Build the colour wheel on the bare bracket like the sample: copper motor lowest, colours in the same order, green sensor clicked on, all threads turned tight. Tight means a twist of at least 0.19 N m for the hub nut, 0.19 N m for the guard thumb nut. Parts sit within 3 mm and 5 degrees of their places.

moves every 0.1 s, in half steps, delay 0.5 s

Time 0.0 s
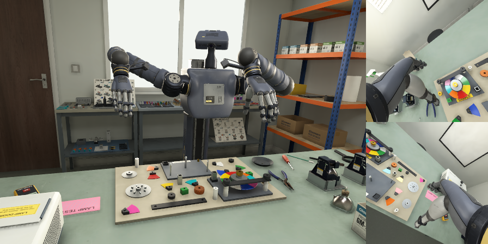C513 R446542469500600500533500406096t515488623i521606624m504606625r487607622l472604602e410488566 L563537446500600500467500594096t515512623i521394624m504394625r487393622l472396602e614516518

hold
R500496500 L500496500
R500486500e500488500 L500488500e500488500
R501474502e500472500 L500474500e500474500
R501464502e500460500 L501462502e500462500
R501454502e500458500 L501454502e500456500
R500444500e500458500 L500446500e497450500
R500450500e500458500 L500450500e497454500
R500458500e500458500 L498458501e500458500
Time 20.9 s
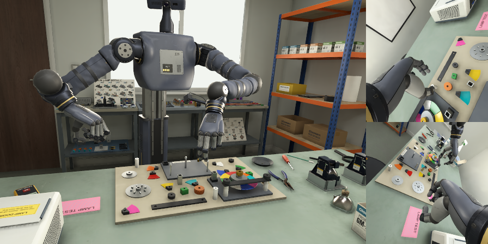C513 R428561424500600500599500516017t516523606i517567608m506544574r490540566l479539560e371530484 L520571429500600500528500596043t515482624i523424625m506424625r490459566l479460559e576517516

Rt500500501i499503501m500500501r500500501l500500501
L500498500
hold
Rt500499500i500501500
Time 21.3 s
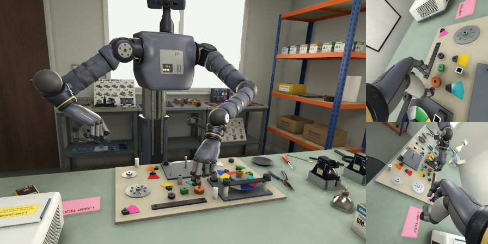C513 R428561424500600500599500516012t517527606i518564607m506544573r490540566l479539559e371530484 L518594432500600500546500589046t515484624i524422625m506423625r490460566l478461560e571525518

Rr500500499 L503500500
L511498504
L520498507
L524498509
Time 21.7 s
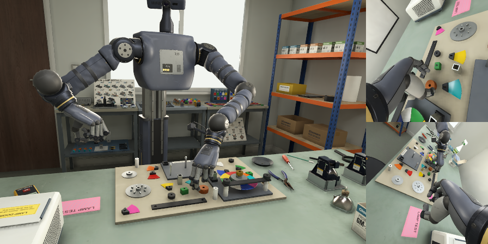C513 R428561424500600500599500516011t517528606i517566608m506544574r490540566l479539560e371530484 L518596433500600500547500588046t515484624i524422625m506423625r490460566l478461560e571525518

L522498509498500501500
L512500506
L504500502
hold
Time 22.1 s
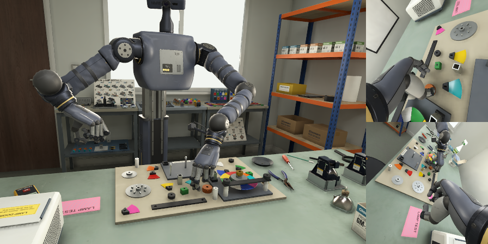C513 R428561424500600500599500516012t517528606i517567608m506544574r490540566l479539560e371530484 L519596433500600500547500588046t515484624i524422625m506423625r490460566l478461560e572525519

hold
L508504501502496499500
L514508502502490499500
L510516503500492500500
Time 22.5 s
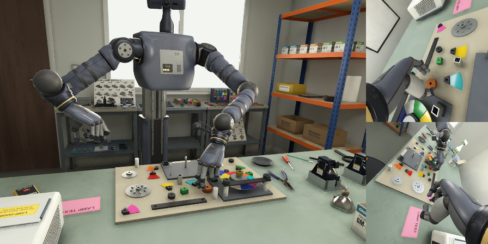C513 R428561424500600500599500516012t517528606i517567608m506544574r490540566l479539560e371530484 L523596434500600499547501588046t515484624i524422625m506423625r490460566l478461560e575525521

L502522503
L501526502
L500522500
L500512500
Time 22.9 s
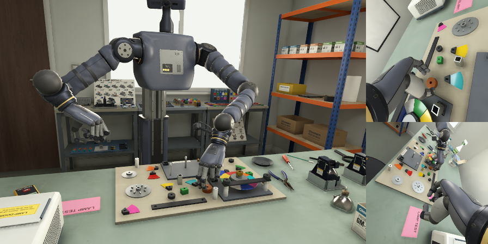C513 R428561424500600500599500516012t517528606i517567608m506544574r490540566l479539560e371530484 L524596434500600500545500589046t515484624i524422625m506423625r490460566l478461560e575525521

hold
hold
L503500500
L501498502t499496500i500504500m500504500
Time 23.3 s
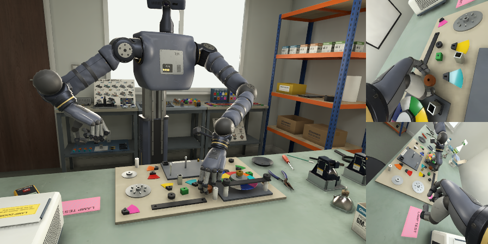C513 R428561424500600500599500516012t517528606i517567608m506544574r490540566l479539560e371530484 L525601435500600500543500590046t515484624i524422625m506423625r490460566l478461560e574527522

Lt500495500i500505500m500505500
Li500505500
L500498500t500496500i500505500m500505500
Lt500497500i500505500m500505500
Lt500497500i500505500m500505500
Lt500497500i500505500m500505500
